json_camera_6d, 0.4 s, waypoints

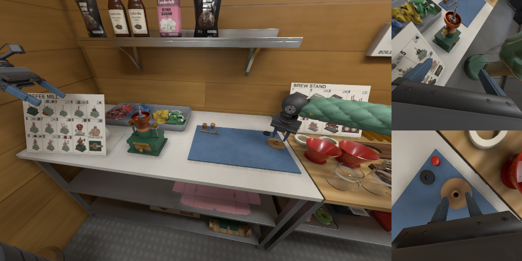R 442 34 689, 17 68 71, 74 39 -55, 40. L -527 -118 471, 69 57 45, 21 43 -88, 110. Camera 486, 0 -82 -58
{"right": {"position": [0.442, 0.034, 0.689], "rotation": [0.655, -0.617, 0.436, 0.736, 0.391, -0.553], "gripper": 0.040}, "left": {"position": [-0.527, -0.118, 0.471], "rotation": [0.691, -0.701, -0.174, 0.214, 0.429, -0.878], "gripper": 0.110}}

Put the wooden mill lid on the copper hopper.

{"right": {"position": [0.443, 0.057, 0.712], "rotation": [0.655, -0.617, 0.436, 0.736, 0.391, -0.553], "gripper": 0.040}, "left": {"position": [-0.527, -0.118, 0.471], "rotation": [0.692, -0.701, -0.174, 0.214, 0.429, -0.877], "gripper": 0.110}}
